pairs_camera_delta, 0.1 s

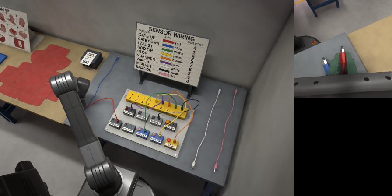R -471 104 1495, -40 82 41, -71 -56 42, 13. Base. Camera 2116, -6 -54 -84

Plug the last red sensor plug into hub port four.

position x=+6 y=-9 z=-11 rotation rx=+0.1 ry=+0.0 rz=+0.0 grip=-13
